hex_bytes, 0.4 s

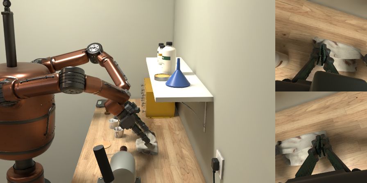R 42 729 1543, 65 76 1, 2 0 -100, 1. L 38 729 1707, 65 76 1, 1 0 -100, 2. Camera 811, 0 28 96, 100 1 0

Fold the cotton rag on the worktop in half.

9E282545D7FF8427FBFFF9E38244607F884D7FAF54
